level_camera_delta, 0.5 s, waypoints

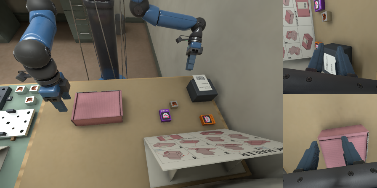R -268 480 266, 1 99 -10, -13 10 99, 51. L 301 489 518, -12 63 -76, 16 77 62, 28. Base. Camera 623, 7 83 56, 100 -8 0

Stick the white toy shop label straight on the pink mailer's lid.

R500500500 L574535540498471512500 B500500500
